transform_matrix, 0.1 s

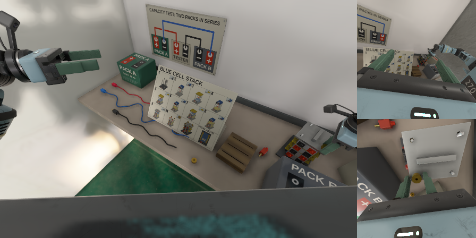R 359 -564 148, 1 0 -100, 68 -73 0, 33. L 455 192 455, 32 -94 -7, -92 -33 23, 110. Base. Camera 96 -3 635, 66 -2 -75, -4 -100 0
right matrix: 0.733 0.680 0.010 0.359 0.680 -0.733 0.003 -0.564 0.010 0.005 -1.000 0.148; gripper: 0.033
left matrix: 0.237 -0.917 0.320 0.455 0.012 -0.327 -0.945 0.192 0.971 0.228 -0.067 0.455; gripper: 0.110
base: 0.000 0.000 0.000

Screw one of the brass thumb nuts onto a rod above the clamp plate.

right matrix: 0.352 0.936 0.008 0.360 0.936 -0.352 0.007 -0.564 0.010 0.005 -1.000 0.148
left matrix: 0.238 -0.917 0.320 0.455 0.012 -0.327 -0.945 0.192 0.971 0.228 -0.067 0.455
